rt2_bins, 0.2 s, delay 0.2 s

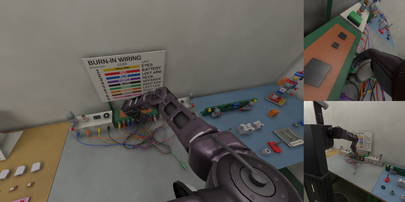R 536 -188 54, 12 13 -98, -40 -90 -17, 19, tips 12 22 104, 20 53 104, 5 55 105, -9 34 53, -18 33 49. Base. Head -28 46. Camera 122 -39 713, 61 -33 -72, -47 -88 0

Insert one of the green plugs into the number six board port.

0 120 129 137 128 128 128 185 128 128 128 128 128 128 128 128 128 128 128 128 128 128 128 128 128 128 128 128
